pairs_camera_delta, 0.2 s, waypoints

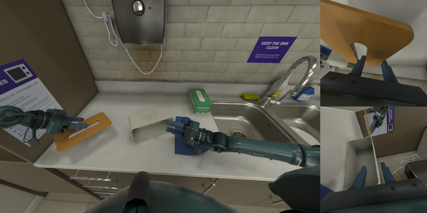R 42 91 487, -92 -24 31, -2 -76 -65, 41. L -365 77 500, 49 21 84, -72 -45 53, 46. Base. Head -9 40. Camera 495, 0 -76 -64

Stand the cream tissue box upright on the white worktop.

R: position x=-7 y=-2 z=+1 | L: position x=+0 y=+0 z=+0 rotation rx=+0.0 ry=+0.1 rz=-0.1 grip=-7 | base forward=+0 left=+0 turn_left=+0.0 | head pan=+0.1 tilt=-0.1
